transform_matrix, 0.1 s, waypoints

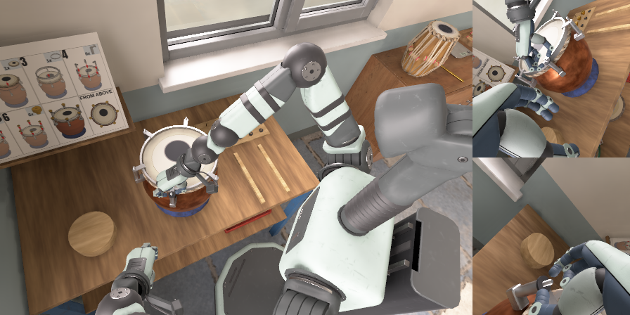R 474 42 267, 0 0 -100, 73 68 0, 11, tips 14 22 91, 15 56 92, 5 37 56, -8 35 50. L 397 242 322, -3 -1 -100, -51 86 0, 43, tips 13 -12 105, 20 -67 105, 5 -67 105, -8 -34 55. Base. Camera 246 316 1012, 13 -54 -83, -90 -42 13
right matrix: -0.679 0.734 0.000 0.474 0.734 0.679 0.000 0.042 0.000 0.000 -1.000 0.267; gripper: 0.011; thumb: 0.014 0.022 0.091; index: 0.015 0.056 0.092; middle: 0.005 0.037 0.056; ring: -0.008 0.035 0.050
left matrix: -0.862 -0.506 -0.027 0.397 -0.506 0.862 -0.014 0.242 0.031 0.002 -1.000 0.322; gripper: 0.043; thumb: 0.013 -0.012 0.105; index: 0.020 -0.067 0.105; middle: 0.005 -0.067 0.105; ring: -0.008 -0.034 0.055
base: 0.000 0.000 0.000

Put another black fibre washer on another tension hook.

right matrix: -0.679 0.734 0.000 0.473 0.734 0.679 0.000 0.042 0.000 0.000 -1.000 0.267; thumb: 0.014 0.022 0.090; index: 0.014 0.057 0.091; middle: 0.005 0.037 0.061; ring: -0.008 0.034 0.055
left matrix: -0.866 -0.500 -0.022 0.397 -0.499 0.866 -0.013 0.242 0.025 0.000 -1.000 0.322; index: 0.020 -0.068 0.105; middle: 0.005 -0.068 0.105; ring: -0.008 -0.033 0.055
